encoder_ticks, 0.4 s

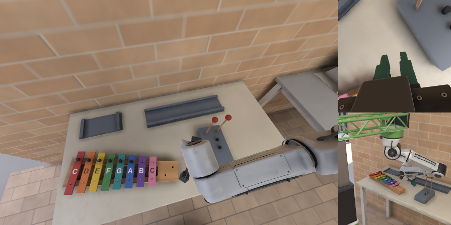R joints 41 69 -135 136 23 -89 122, 664 110 878, 37 -7 -93, -20 -98 0, 22. Torso joints 518. Base. Camera 509 198 1423, 51 3 -86, 5 -100 0
2520,2838,508,3592,2315,1036,3441,22,518,0,0,2048

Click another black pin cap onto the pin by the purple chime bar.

2666,2937,474,3563,2325,1209,3330,22,518,0,0,2048
